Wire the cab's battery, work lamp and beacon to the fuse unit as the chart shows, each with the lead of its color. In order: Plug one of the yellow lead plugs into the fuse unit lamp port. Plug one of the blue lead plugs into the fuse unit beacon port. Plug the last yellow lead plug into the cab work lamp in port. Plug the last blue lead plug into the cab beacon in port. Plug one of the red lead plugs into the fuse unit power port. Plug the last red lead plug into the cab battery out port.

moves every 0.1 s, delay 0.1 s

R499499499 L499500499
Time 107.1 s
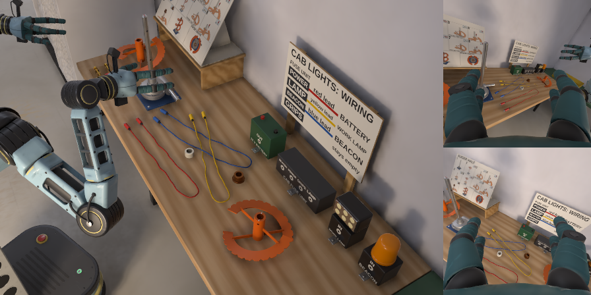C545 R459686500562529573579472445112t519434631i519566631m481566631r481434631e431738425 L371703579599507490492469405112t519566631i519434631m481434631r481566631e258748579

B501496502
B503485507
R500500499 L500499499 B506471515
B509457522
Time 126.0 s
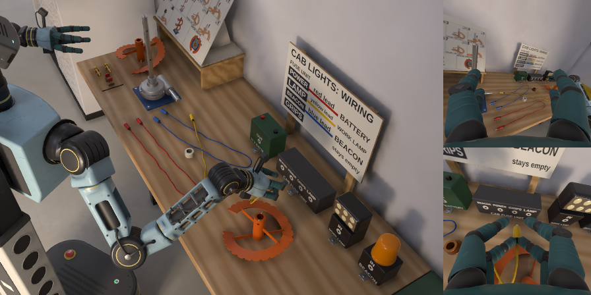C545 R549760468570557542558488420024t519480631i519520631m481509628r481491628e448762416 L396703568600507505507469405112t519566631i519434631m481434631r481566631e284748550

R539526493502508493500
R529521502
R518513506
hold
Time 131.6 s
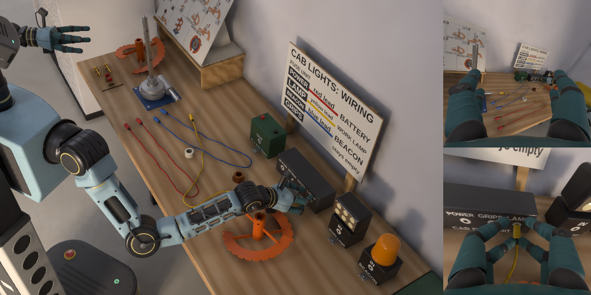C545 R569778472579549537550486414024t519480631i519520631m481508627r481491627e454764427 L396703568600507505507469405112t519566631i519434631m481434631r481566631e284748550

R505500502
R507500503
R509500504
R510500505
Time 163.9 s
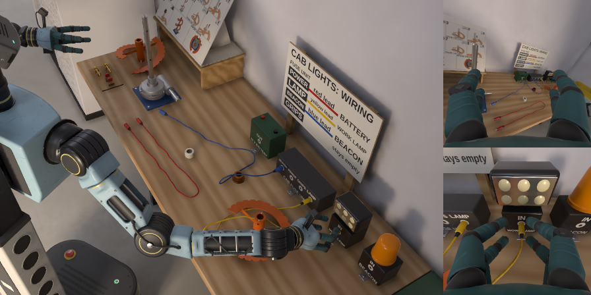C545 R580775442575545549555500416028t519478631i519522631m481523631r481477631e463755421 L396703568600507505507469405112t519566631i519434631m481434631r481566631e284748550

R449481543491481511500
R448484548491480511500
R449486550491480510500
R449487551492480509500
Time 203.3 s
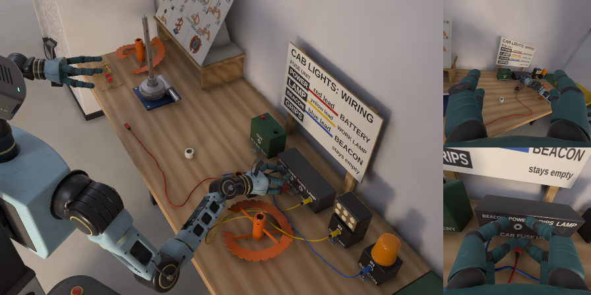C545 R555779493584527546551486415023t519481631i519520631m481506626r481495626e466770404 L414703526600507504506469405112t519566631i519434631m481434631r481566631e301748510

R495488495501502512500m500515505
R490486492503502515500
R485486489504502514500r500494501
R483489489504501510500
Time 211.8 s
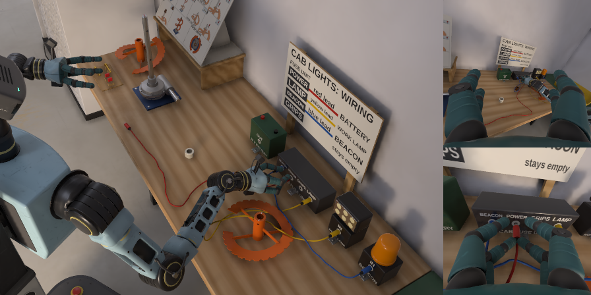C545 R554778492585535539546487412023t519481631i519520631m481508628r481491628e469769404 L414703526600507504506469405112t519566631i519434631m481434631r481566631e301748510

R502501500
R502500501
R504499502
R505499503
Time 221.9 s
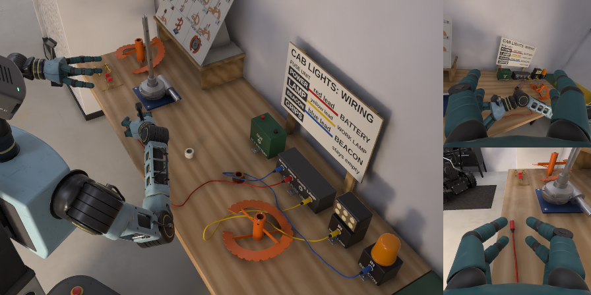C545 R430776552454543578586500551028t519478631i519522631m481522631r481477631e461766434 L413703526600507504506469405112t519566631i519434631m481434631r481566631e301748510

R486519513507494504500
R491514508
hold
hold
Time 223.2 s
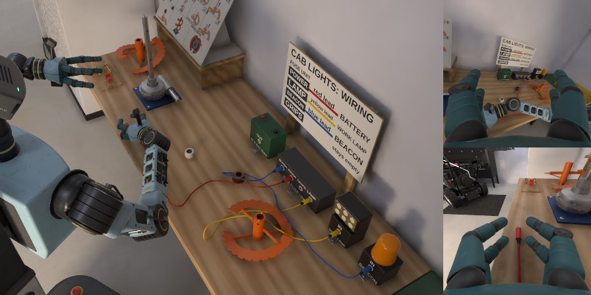C545 R424782557444533576581500559028t519478631i519522631m481522631r481477631e457765438 L413703526600507503506469405112t519566631i519434631m481434631r481566631e301748510

R498512507500503500500t500503499i500494498m500494498r500506498
R497511506t500510497i500486495m500486495r500514495
R498508504t500497501i500506502m500506502r500494502
hold
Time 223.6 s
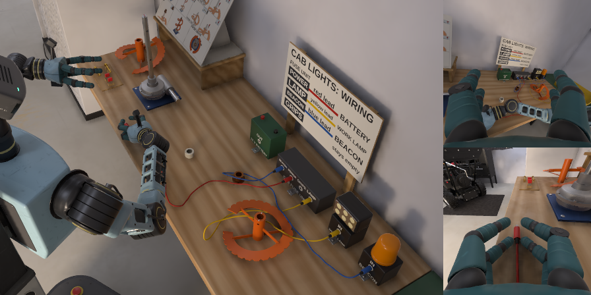C545 R424785559446533578582500557013t519484629i519512628m481513628r481487629e455765439 L413703526600507504506469405112t519566631i519434631m481434631r481566631e301748510

R499502500
Rt500498501
hold
hold
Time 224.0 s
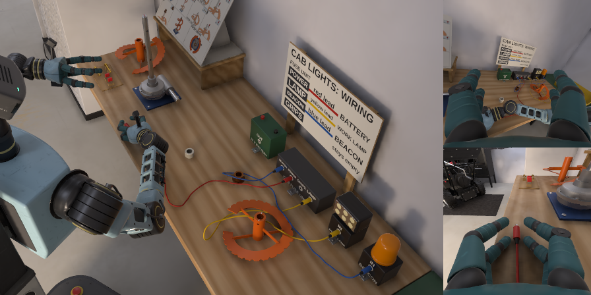C545 R423787560446533578582500557023t519480631i519519631m481519631r481481631e454765440 L413703526600507504506469405112t519566631i519434631m481434631r481566631e301748510

R500499499
Ri500501500
hold
Rr500498500
hold
Rr500499500
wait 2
Rm500486497r500513498
Rm500483494r500517494
Rm500483494r500517494
Rm500485493r500516493
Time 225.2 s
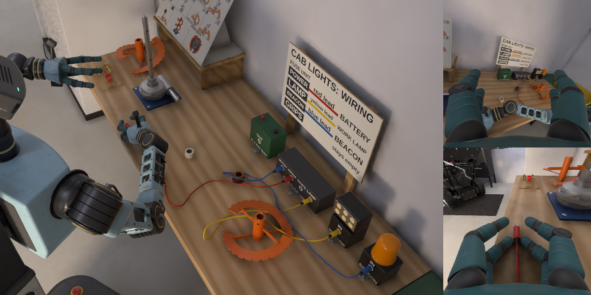C545 R423787560446533578582500557024t519480631i519520631m481510629r481488629e454765440 L413703526600507503506469405112t519566631i519434631m481434631r481566631e301748510

Rm500484491r500517491
Rm500484491
hold
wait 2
R501488498
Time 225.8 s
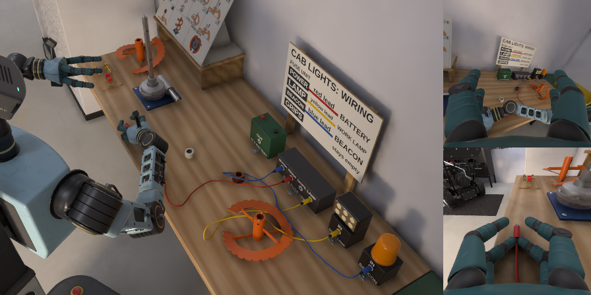C545 R423787560446533578582500557024t519480631i519520631m481508628r481491628e454765440 L413703526600507503506469405112t519566631i519434631m481434631r481566631e301748510

R502477497500501500500
R505463493497504497500
R508454487494508495500
R515451479490513491500
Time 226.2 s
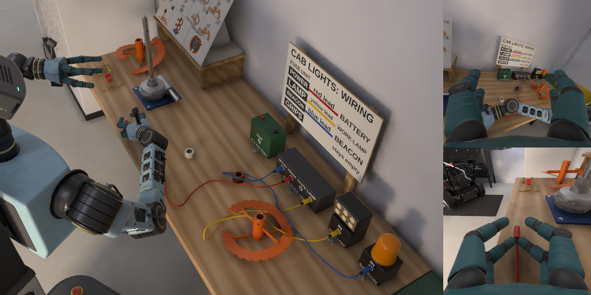C545 R424782559447534578583500556024t519480631i519520631m481508628r481491628e456765439 L413703526600507503505469405112t519566631i519434631m481434631r481566631e301748510

R522452471488517490500
R529457466487520489500
R533462463486521490500
R534466461486522491500e512497496
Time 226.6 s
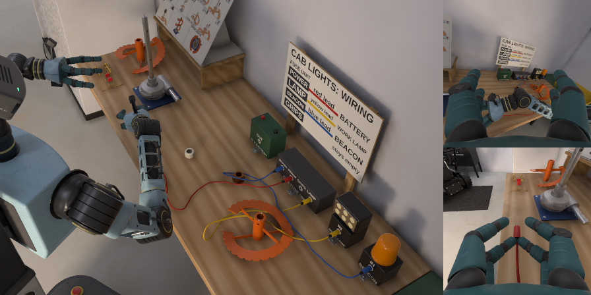C545 R429768552463547580590497543024t519480631i519520631m481508628r481491628e460765436 L413703526600507503505469405112t519566631i519434631m481434631r481566631e301748510

R535468460486522492500
R537469459487523492500
R539470457487523493500
R541472455488524494500
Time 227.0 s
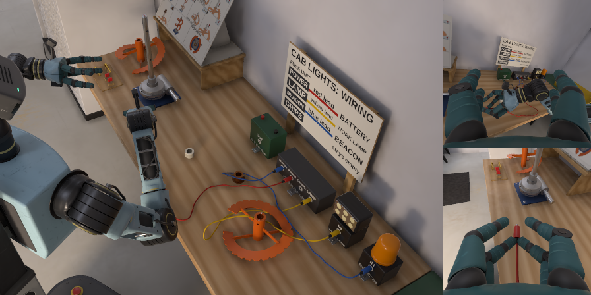C545 R441758540487561578597492522024t519480631i519520631m481508628r481491628e464765434 L413703526600507503505469405112t519566631i519434631m481434631r481566631e301748510

R542475454489525494500
R544479454491525495500
R544482456493526495500e514494496
R546488459495526495500e515495492
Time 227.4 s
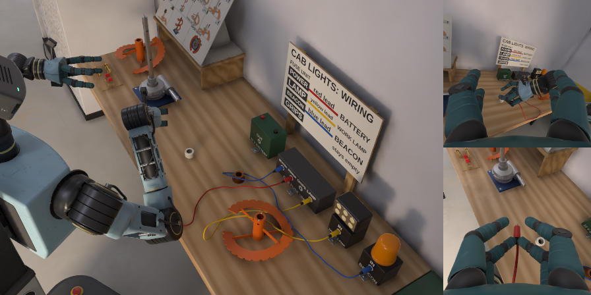C545 R454750526511569571599487498024t519480631i519520631m481508628r481491628e467763434 L413703526600507503505469405112t519566631i519434631m481434631r481566631e301748510

R549495465496527494500e515496488
R556502473499527494500e514497485
R563507482501526493500e514498483
R568512492503525492500e514498482
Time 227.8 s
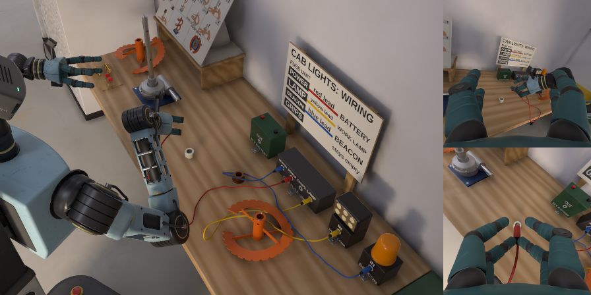C545 R470747515533571563594482471024t519480631i519520631m481508628r481491628e472762430 L413703526600507503505469405112t519566631i519434631m481434631r481566631e301748510

R571515500504524490500
R568518507506523488500
R563521512508522486500
R556529518509520485500
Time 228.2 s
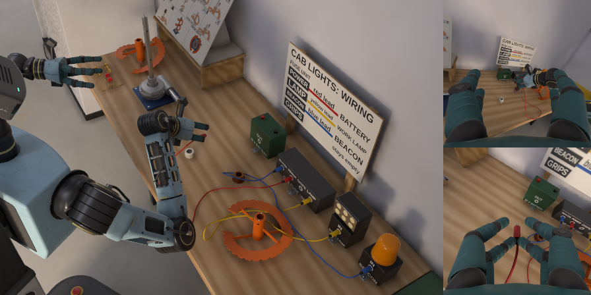C545 R492751514555564554581476447024t519480631i519520631m481508628r481491628e476761425 L414703526600507504506469405112t519566631i519434631m481434631r481566631e301748510

R551538522509518483500
R546547526509516482500e493502506
R543552528508514482500e492501513
R541551528507512483500e491498520
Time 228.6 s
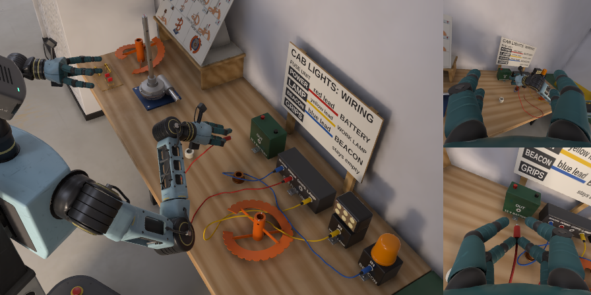C545 R509761521575549545563470428024t519480631i519520631m481508628r481491628e475762425 L414703526600507504506469405112t519566631i519434631m481434631r481566631e301748510

R538545526506510485500e491495526
R533535521504506489500
R527525516
R518515510
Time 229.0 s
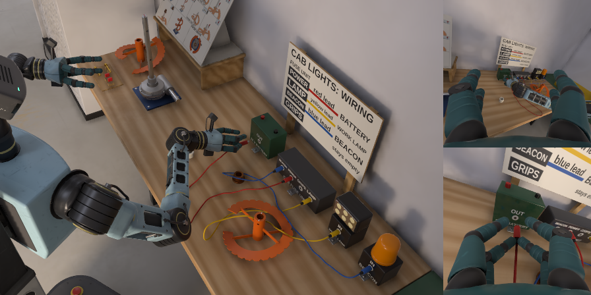C545 R522775530587532537548466419024t519480631i519520631m481508628r481491628e472761432 L414703526600507504506469405112t519566631i519434631m481434631r481566631e301748510

hold
hold
hold
hold
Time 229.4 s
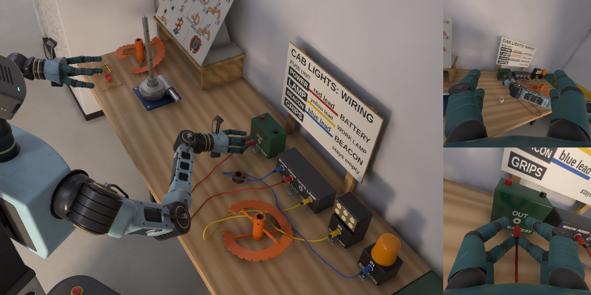C545 R527778532588530537546466418024t519480631i519520631m481508628r481491628e472759435 L414703526600507504506469405112t519566631i519434631m481434631r481566631e301748510

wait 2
R502498499500500501500
R503498500
R505497501499501501500
R505498501
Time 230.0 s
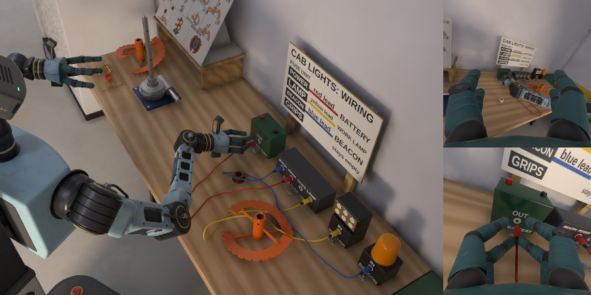C545 R527778533587531538547466418024t519480631i519520631m481508628r481491628e472759435 L414703526600507503506469405112t519566631i519434631m481434631r481566631e301748510

hold
hold
hold
hold
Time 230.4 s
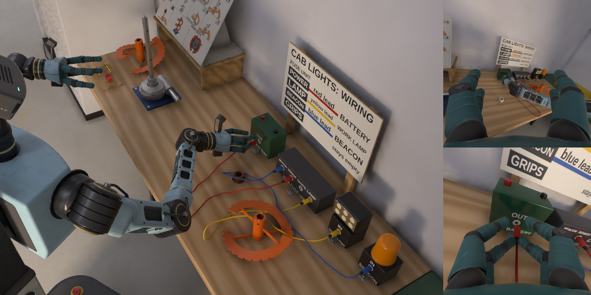C545 R528778533588532536546465418024t519480631i519520631m481508628r481491628e472759437 L414703526600507503506469405112t519566631i519434631m481434631r481566631e301748510

R501500500
R502500502
R503500502
R503500501
R503501500
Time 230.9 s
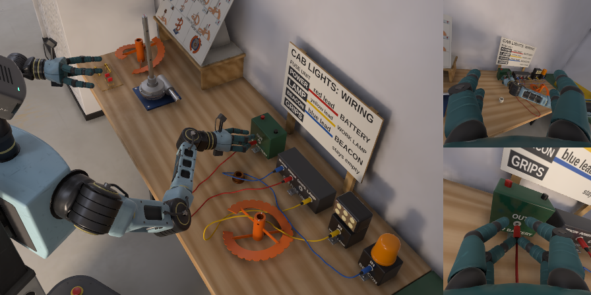C545 R529778534588531537546465418024t519480631i519520631m481508628r481491628e472758437 L414703526600507504506469405112t519566631i519434631m481434631r481566631e301748510

R502501499
R502501499
R502501499
R502501499
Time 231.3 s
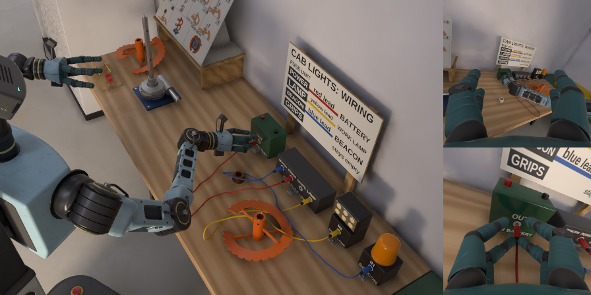C545 R530779534588531536546465418024t519480631i519520631m481508628r481491628e472758438 L414703526600507504506469405112t519566631i519434631m481434631r481566631e301748510

R502501500
R503500500
R505499501
R506499502
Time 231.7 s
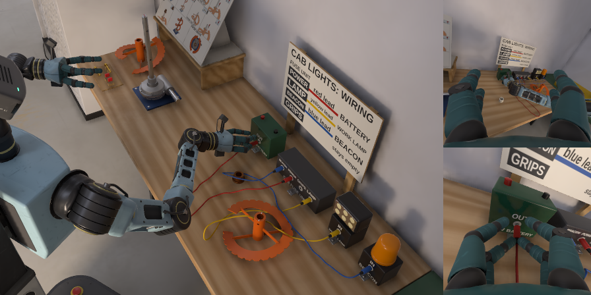C545 R530779534588532536546465418024t519480631i519520631m481508628r481491628e472758438 L413703526600507504506469405112t519566631i519434631m481434631r481566631e301748510

R507498502
R508499503
R510499503
R511500503
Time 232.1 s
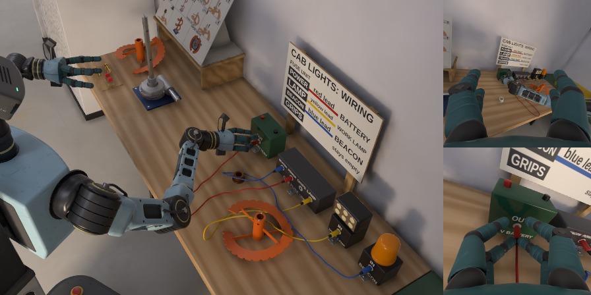C545 R531779535588532536546465418024t519480631i519520631m481508627r481491628e472757439 L413703526600507504506469405112t519566631i519434631m481434631r481566631e301748510

R511500503
R509501503
hold
R503500500
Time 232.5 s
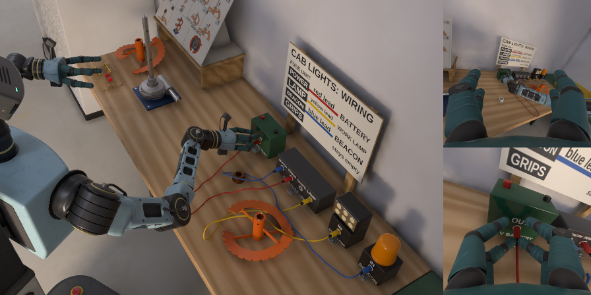C545 R533779535588532536546465418024t519480631i519520631m481508627r481491627e472756440 L413703526600507504505469405112t519566631i519434631m481434631r481566631e301748510

R501500498
R498500497
R496499496
hold
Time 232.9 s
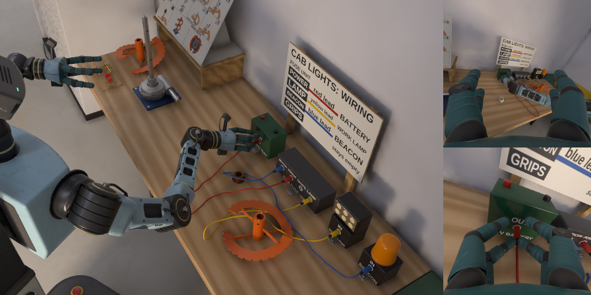C545 R532779535588532536546465418024t519480631i519520631m481508627r481491627e472757440 L414703526600507503506469405112t519566631i519434631m481434631r481566631e301748510

hold
hold
hold
hold
Rt500495500i500505500m500507502r500494502
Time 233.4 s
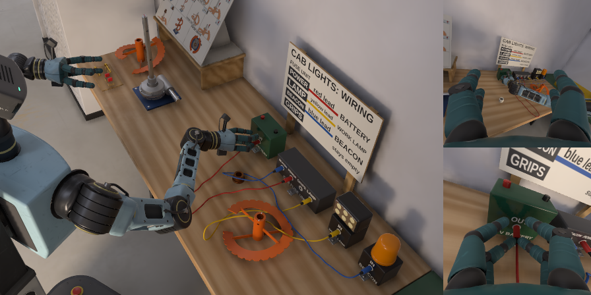C545 R532779535588531537546466418024t519480631i519520631m481508627r481490628e472757439 L414703526600507504506469405112t519566631i519434631m481434631r481566631e301748510

Rt500488500i500512500m500530503r500472503
Rm500534503r500468502
Rm500523502r500478501
Rm500505500r500495500
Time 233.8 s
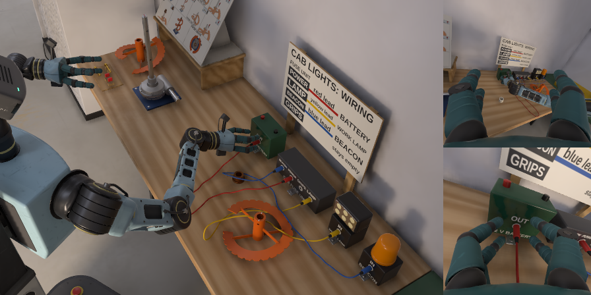C545 R531779534588531537546465418044t519469631i519530631m481533631r481467631e472757438 L413703526600507504506469405112t519566631i519434631m481434631r481566631e301748510

Rm500496500r500503500
R499499498r500505500
R493494495500500501500r500503500
R486488490500500503500
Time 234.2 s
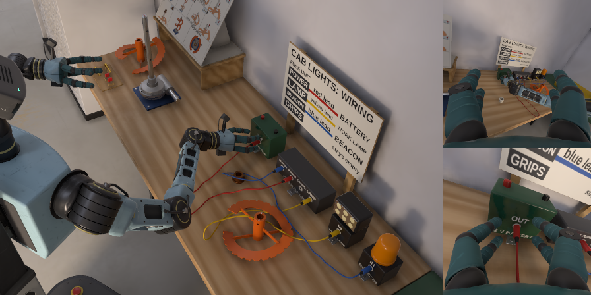C545 R531779534588532536546465418047t519468631i519532631m481533631r481467631e472757439 L414703526600507503506469405112t519566631i519434631m481434631r481566631e301748510

R479479487500501509500
R476472484499501515500e503503492
R476466484498501521500
R477463484498500524500
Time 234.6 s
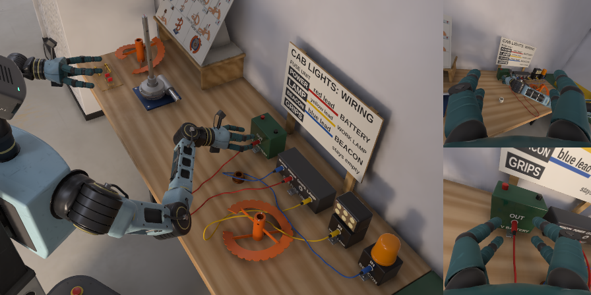C545 R525773531584540536549470418048t519468631i519532631m481533631r481468631e472759435 L414703526600507503505469405112t519566631i519434631m481434631r481566631e301748510

R478460485499499525500
R479457485501497525500
R479455485503496523500
R481455485505494520500e505493506
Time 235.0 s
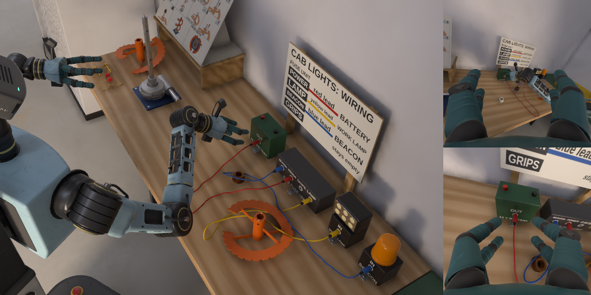C545 R518761526570561537557483419048t519468631i519532631m481533631r481468631e473758436 L414703526600507503505469405112t519566631i519434631m481434631r481566631e301748510

R483461487506494515500
R487468489506495511500
R491480493
R495489496503498504500
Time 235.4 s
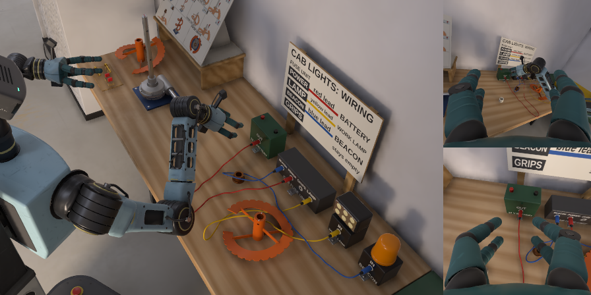C545 R513750522557569544563498422048t519468631i519532631m481533631r481468631e474757437 L414703526600507503505469405112t519566631i519434631m481434631r481566631e301748510

R498495498501499501500
hold
hold
hold
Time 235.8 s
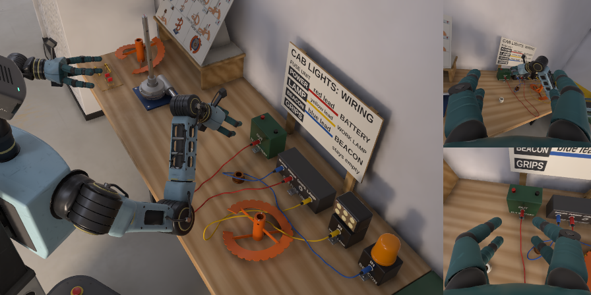C545 R512748522555569546564500423048t519468631i519532631m481533631r481468631e474757437 L414703526600507503506469405112t519566631i519434631m481434631r481566631e301748510

hold
hold
hold
hold
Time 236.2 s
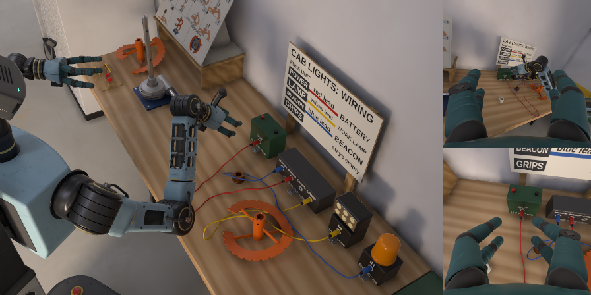C545 R512748522556569546564500423048t519468631i519532631m481533631r481468631e474757437 L414703526600507504506469405112t519566631i519434631m481434631r481566631e301748510

hold
hold
hold
hold
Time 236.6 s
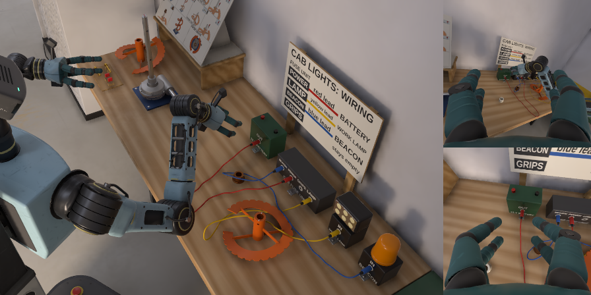C545 R512748522556569546564500423048t519468631i519532631m481533631r481468631e474757437 L414703526600507504506469405112t519566631i519434631m481434631r481566631e301748510

done
